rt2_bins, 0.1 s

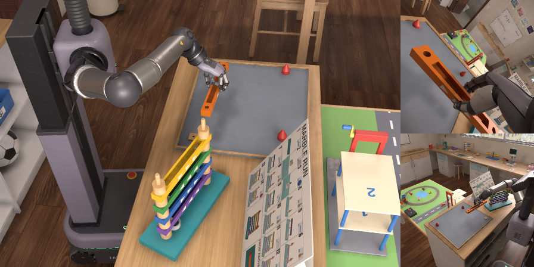R 473 -120 1007, 1 0 -100, 97 -25 0, 25, tips 14 20 106, 18 57 107, 3 57 107, -9 34 56. Base. Camera 447 -1278 1961, -2 70 -71, 100 -1 -3

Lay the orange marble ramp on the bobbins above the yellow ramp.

0 124 112 143 128 128 125 224 128 128 128 128 128 128 128 128 128 128 128 128 128 128 128
